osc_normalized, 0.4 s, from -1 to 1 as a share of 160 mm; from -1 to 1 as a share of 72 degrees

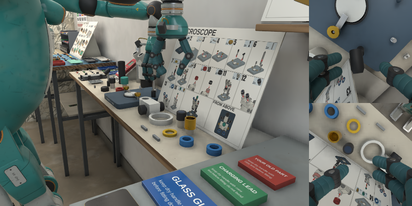R 420 -306 174, -1 0 -100, -64 77 0, 34, tips 0 -26 145, 12 25 147, -12 25 147. L 497 -67 106, -5 -2 -100, 85 53 -6, 54, tips 0 36 145, 12 -35 146, -12 -35 147. Base. Camera 34 -898 305, 46 83 -31, 87 -49 0

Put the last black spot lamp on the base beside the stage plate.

[0.000, 0.000, 0.000, 0.000, 0.000, 0.000, 0.46, 0.000, 0.000, 0.000, 0.000, 0.000, 0.000, 0.000, 0.000, 0.000, -0.076, 0.325, 0.169, -0.002, -0.007, -0.366, 0.04, 0.000, 0.000, 0.000, 0.000, 0.000, 0.000, 0.000, 0.000, 0.000, 0.000, 0.000, 0.000]
